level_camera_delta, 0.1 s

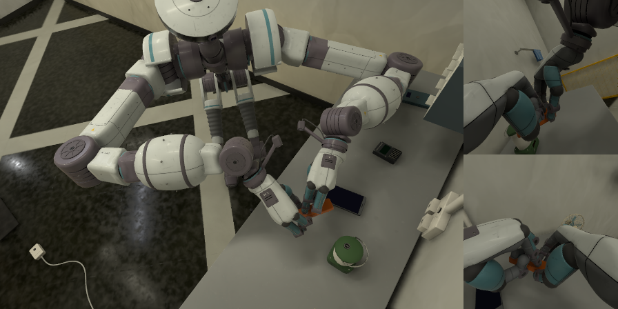R 79 731 269, 50 86 7, 22 -5 -97, 24, tips 22 36 153, 29 80 154, 6 80 154. L 95 717 278, -29 83 -48, 20 54 81, 0, tips 30 -54 100, 26 -60 154, 8 -54 93. Camera 875, -13 83 55, 99 16 0

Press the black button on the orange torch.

R500499500500500500485t504535487i500477492m500489496 L500499500t500500500i500502500m500500500
